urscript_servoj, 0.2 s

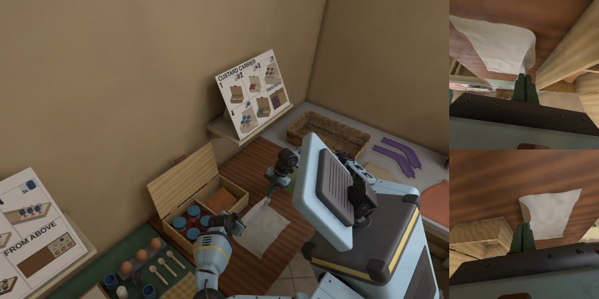R joints 104 43 -63 108 -91 83 -30, 520 -128 99, 9 42 -90, -99 0 -10, 2. L joints 124 48 -95 107 112 -48 138, 522 89 98, 8 -68 -73, 99 1 10, 2. Torso joints 337. Base. Camera 82 678 1141, 51 -57 -65, -74 -67 0
servoj([1.8095, 0.7442, -1.1034, 1.8767, -1.5949, 1.4453, -0.5284]) # right
rq_move(251) # right
servoj([2.1568, 0.8290, -1.6636, 1.8619, 1.9562, -0.8336, 2.4073]) # left
rq_move(250) # left
set_torso([0.337])
set_base([0.000, 0.000, 0.0000])

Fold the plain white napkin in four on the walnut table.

servoj([1.7794, 0.7839, -1.1069, 1.9815, -1.6443, 1.4115, -0.4787]) # right
rq_move(254) # right
servoj([2.1535, 0.8721, -1.6865, 1.9597, 1.8713, -0.7752, 2.4633]) # left
rq_move(242) # left
set_base([0.000, 0.000, -0.0001])
